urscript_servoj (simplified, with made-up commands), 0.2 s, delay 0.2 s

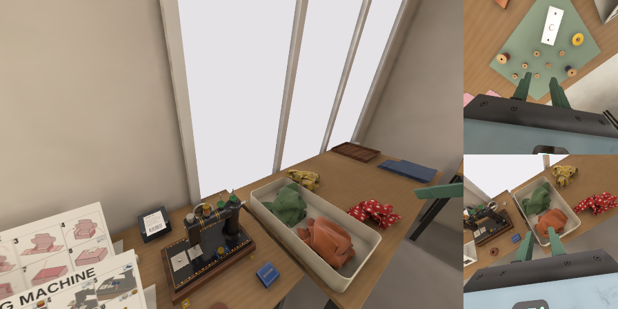R joints 132 96 -89 128 -86 78 22, 376 -409 1248, 66 17 -73, 24 -97 -1, 30. L joints 106 134 -103 81 -93 81 -77, -36 769 963, 0 -1 -100, -41 -91 0, 37. Torso joints 508. Base. Camera 117 2 1464, 89 2 -45, 2 -100 0
right: servoj([2.3084, 1.6691, -1.5517, 2.2412, -1.4994, 1.3530, 0.3767])
right: rq_move(186)
left: servoj([1.8561, 2.3421, -1.7964, 1.4075, -1.6203, 1.4193, -1.3480])
left: rq_move(168)
set_torso([0.508])
set_base([0.000, 0.000, 0.0000])

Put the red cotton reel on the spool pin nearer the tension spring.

right: servoj([2.3090, 1.6704, -1.5510, 2.2409, -1.4995, 1.3533, 0.3755])
left: servoj([1.9817, 2.2011, -1.9478, 1.0314, -1.5969, 1.3391, -1.4353])
set_base([0.000, 0.000, -0.0001])
